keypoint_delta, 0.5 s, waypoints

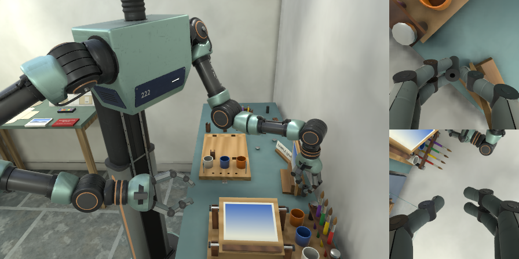R -47 457 504, 97 19 15, 9 -85 51, 26, tips 0 -22 146, 12 21 147, -12 21 147. L 362 661 731, 4 100 5, -67 -1 74, 7, tips 0 14 145, 12 -11 147, -12 -11 147. Base. Camera 767, -3 48 88, 100 6 0

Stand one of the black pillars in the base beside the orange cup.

R500500500499503497500496502t500500500i500500500m500500500 L407464588506502466498498479t500485494i500511495m500512495 B500500500
